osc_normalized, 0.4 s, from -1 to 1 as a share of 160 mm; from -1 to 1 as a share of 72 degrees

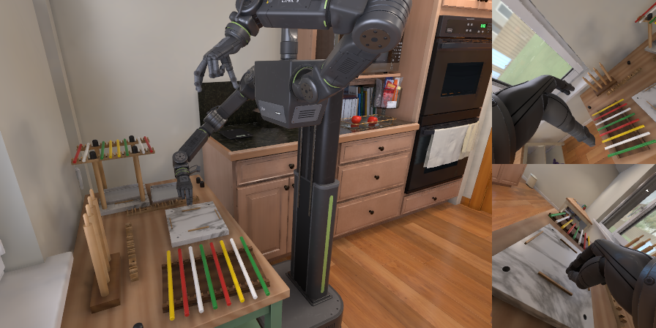R 445 -114 63, 4 30 -95, 11 95 30, 0, tips 11 37 101, 17 41 105, 4 39 104, -9 35 49, -18 35 44. L 413 233 557, 0 0 -100, -100 0 0, 81, tips 13 11 103, 20 -89 104, 5 -90 105, -8 -33 56, -18 -33 51. Base. Camera 651 928 614, -38 -86 -35, -91 42 -2

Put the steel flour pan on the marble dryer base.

[0.019, 0.003, -0.107, 0.003, -0.005, -0.009, 1.00, -0.009, -0.063, 0.019, 0.015, 0.038, 0.015, 0.004, 0.030, 0.019, 0.002, 0.000, 0.007, 0.005, -0.007, 0.007, -0.002, 0.000, 0.001, 0.000, 0.000, 0.000, -1.00, 0.000, 0.000, 0.000, 0.000, 0.000, 0.000, 0.000, 0.000, 0.000, 0.000, 0.000, 0.000, 0.000, 0.000, 0.000, 0.000, 0.000, 0.000]
